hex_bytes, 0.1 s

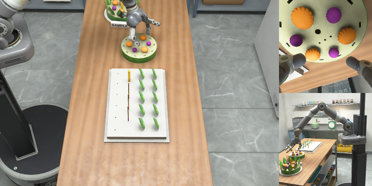R 34 1192 1277, 31 94 -14, 55 -6 83, 75, tips 0 -49 170, 30 125 157, 0 50 172, -30 120 161. Base. Camera 1293, 1 80 60, 100 -1 0

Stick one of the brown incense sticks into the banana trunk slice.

8008008008008008000078007B07F28008008008008467F6800800800800800800
